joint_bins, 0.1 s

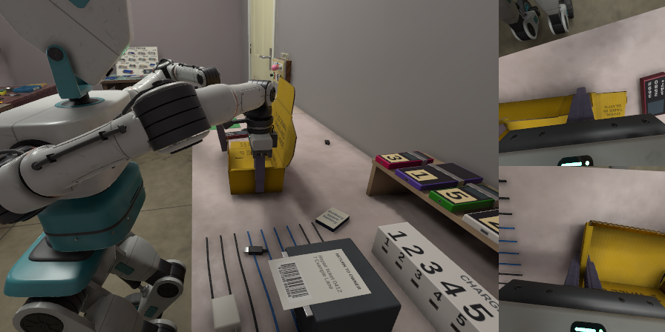R joints 114 11 -107 78 -65 84 -117, 489 -23 23, 0 0 -100, 1 100 0, 10. L joints 129 64 -115 124 104 -83 56, 395 261 26, 16 -5 -99, 2 100 -4, 0. Torso joints 247. Camera 405 -637 405, 8 89 -46, 100 -10 -1

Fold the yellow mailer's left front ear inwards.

128 128 128 128 128 128 128 1 124 123 130 116 132 130 121 0 128
